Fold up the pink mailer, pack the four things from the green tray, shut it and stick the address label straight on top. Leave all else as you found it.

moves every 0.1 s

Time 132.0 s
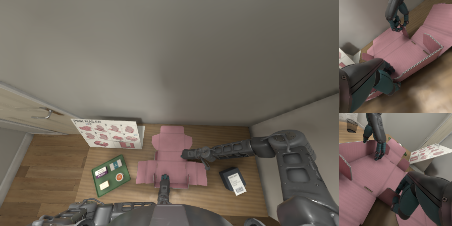C568 R532725253500600504400500503000t518537606i519550608m506545563r490543556e610605259 L495730203499598481496481402041t522450619i521394624m503394624r488393622e411641196 E500569

Lt503472482
Lt502475484
Lt502477485
L499504503497500500500
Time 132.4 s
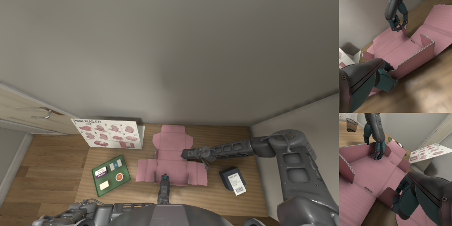C568 R532725254500600504400500503000t518537606i519550608m506545563r490543556e610605259 L495730203499598482495482402033t521438615i521394624m504385623r488393622e411641196 E500569

Rt502520488i505480482
hold
hold
R503500496503501500500
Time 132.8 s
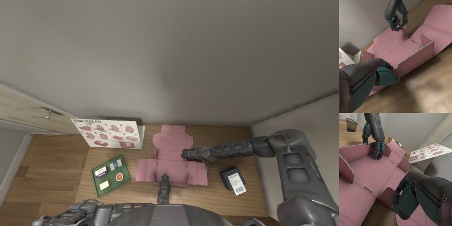C568 R532725254500600504400500503000t518537606i519550608m506545563r490543556e610605259 L495731202499598482495482402033t525437614i521394624m505385622r488393622e411641196 E500569

R505499493506502500500
R504497487511501500500
R501496483515500500500e516512472
R500496479519501499500e518518460
